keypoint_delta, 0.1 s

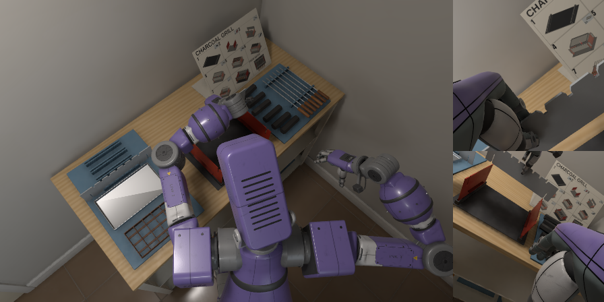R 381 970 418, 0 100 0, -62 0 79, 96, tips 15 -12 123, 21 106 124, 4 106 125, -13 107 122. L -32 1024 703, -9 100 3, 65 9 -75, 0, tips 14 -38 124, 21 -50 125, 8 -50 125, -10 -43 56. Base. Camera 1222, 1 89 46, 100 -1 0

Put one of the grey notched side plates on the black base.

R500500499 L501512501498500499498500499t502475489i499512494m497510494r500500500
